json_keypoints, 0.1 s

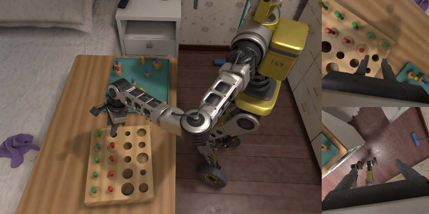R 379 -270 250, 0 0 -100, 0 -100 0, 110. L 418 529 119, 19 25 -95, 78 -63 0, 36. Base. Camera 13 878 923, 28 -53 -80, -89 -46 -1
{"right": {"points": [379.3, -269.7, 369.6, 379.5, -204.8, 249.5, 379.3, -334.8, 249.6]}, "left": {"points": [395.2, 499.3, 233.2, 440.3, 511.0, 119.1, 396.5, 546.4, 119.3]}, "base": [0.0, 0.0, 0.000]}

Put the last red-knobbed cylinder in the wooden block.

{"left": {"points": [421.7, 453.3, 233.2, 467.8, 460.2, 119.1, 427.8, 500.0, 119.3]}, "base": [0.0, 0.1, 0.000]}
